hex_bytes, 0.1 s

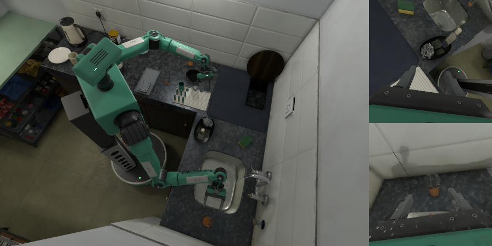R 216 1234 27, -17 58 -79, -98 0 21, 86. L 197 1130 800, 12 80 -60, -88 -19 -43, 69. Base. Camera 2223, 3 91 42, 100 -4 0

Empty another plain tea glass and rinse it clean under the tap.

79B7FC8987E08067F736F92782482C78B9368075FC800800800
